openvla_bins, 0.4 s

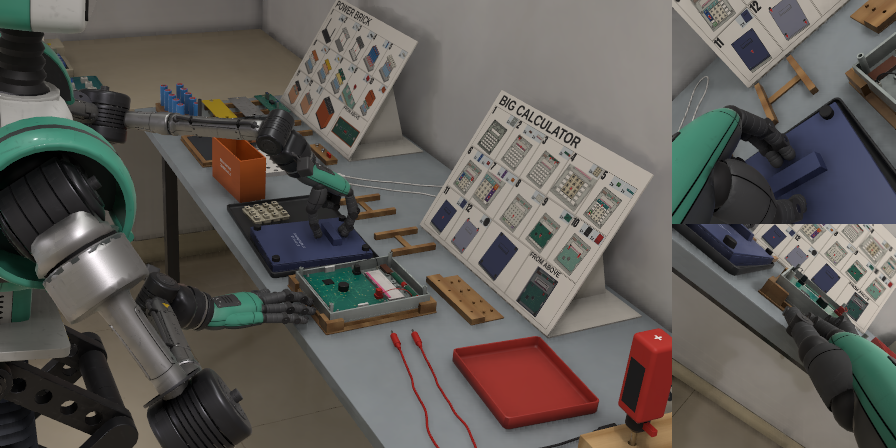R -129 193 1546, 30 74 60, 82 -52 24, 29, tips 55 104 74, 27 144 97, 5 152 98, -18 145 97, -40 123 85. L -11 11 1747, -5 90 44, -93 12 -35, 33, tips 15 -24 124, 23 -73 126, 7 -73 125, -10 -42 58, -22 -40 52. Base. Camera 1618, 5 -90 -44

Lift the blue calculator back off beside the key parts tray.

126 126 126 128 128 128 86 128 128 128 128 128 128 127 128 129 128 128 128 128 128 128 131 112 115 128 128 128 102 128 125 129 129 128 128 127 128 128 128 130 129 128 129 131 128 128 128
